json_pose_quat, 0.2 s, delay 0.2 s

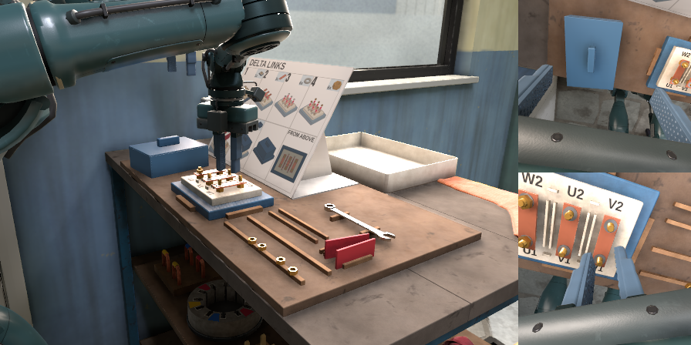R 467 24 101, 0 0 -100, 49 -87 0, 23. L 498 320 266, 0 0 -100, 0 -100 0, 110. Base. Camera 79 -711 355, 50 81 -31, 85 -53 0
{"right": {"position": [0.467, 0.024, 0.101], "rotation": [0.000, 0.968, 0.252, 0.000], "gripper": 0.023}, "left": {"position": [0.498, 0.320, 0.266], "rotation": [0.000, 1.000, 0.000, 0.000], "gripper": 0.110}, "base": [0.000, 0.000, 0.000]}

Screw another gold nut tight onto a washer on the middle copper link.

{"right": {"position": [0.454, -0.020, 0.098], "rotation": [0.002, 0.918, 0.397, -0.001]}, "left": {"position": [0.498, 0.321, 0.266]}}
